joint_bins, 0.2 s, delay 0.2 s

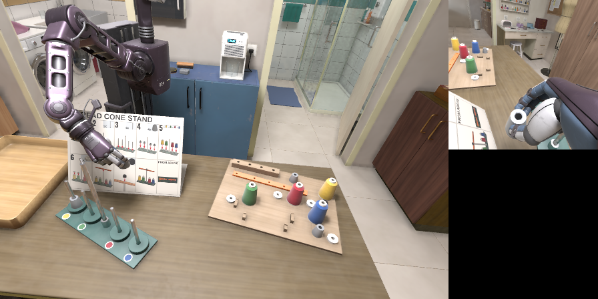R joints 1 134 -71 95 -131 -43 -72, 294 -525 1043, 27 43 -86, 84 -53 0, 20, tips 13 21 104, 20 53 106, 5 54 105, -8 35 47, -18 35 43. Torso joints 645. Base. Camera 735 -939 1516, -22 76 -61, 94 33 7

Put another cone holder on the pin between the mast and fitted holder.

130 129 126 129 128 127 127 15 128 128 128 128 128 128 128 128 128 128 128 128 128 128 128 128 129 128 129
